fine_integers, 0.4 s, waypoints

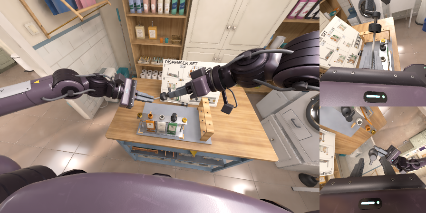R 413 -13 1240, 20 74 -64, -81 50 31, 47. L 434 92 1164, 22 -86 -46, -93 -5 -35, 5. Base. Camera 129 11 1513, 61 8 -79, 13 -99 0
41275,-1256,124031,-10384,22056,8588,4691,43417,9183,116426,15309,-17948,12823,460,0,0,0

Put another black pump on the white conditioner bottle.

42199,2548,120821,-10718,21715,8526,4691,43413,9216,116420,15305,-17942,12823,0,7,-5,-1
